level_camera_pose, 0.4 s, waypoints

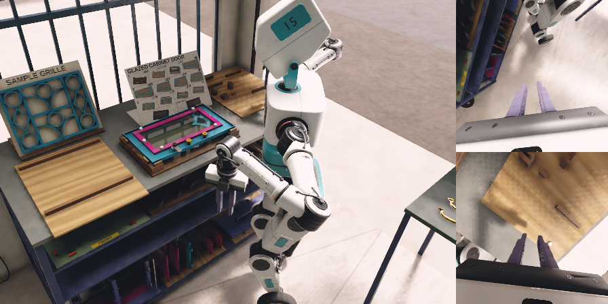R 258 1009 1892, 0 100 -1, 33 1 94, 30. L 31 956 915, 0 100 0, 95 0 -30, 27. Base. Camera 1123, 3 61 79, 100 -4 0
R564752723500600499533501594030 L508739479500600500595500470027 B500500500

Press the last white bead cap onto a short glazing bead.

R580764737500600500562500579030
